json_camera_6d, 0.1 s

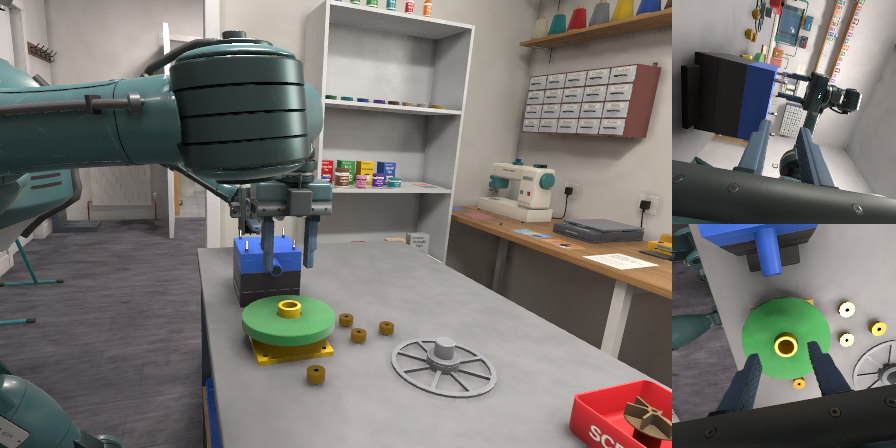R -71 55 621, -7 97 22, 91 -3 41, 52. L -171 -12 890, 34 22 -91, 7 -97 -21, 30. Base. Camera 323, 6 -97 -22
{"right": {"position": [-0.071, 0.055, 0.621], "rotation": [-0.404, -0.229, 0.886, 0.912, -0.029, 0.408], "gripper": 0.052}, "left": {"position": [-0.171, -0.012, 0.890], "rotation": [0.936, -0.009, 0.351, 0.070, -0.975, -0.213], "gripper": 0.030}, "base": [0.000, 0.000, 0.000]}

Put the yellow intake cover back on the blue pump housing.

{"right": {"position": [-0.067, 0.073, 0.610], "rotation": [-0.419, -0.228, 0.879, 0.905, -0.033, 0.424], "gripper": 0.052}, "left": {"position": [-0.171, -0.012, 0.890], "rotation": [0.936, -0.008, 0.351, 0.070, -0.975, -0.211], "gripper": 0.030}, "base": [0.000, 0.000, 0.000]}
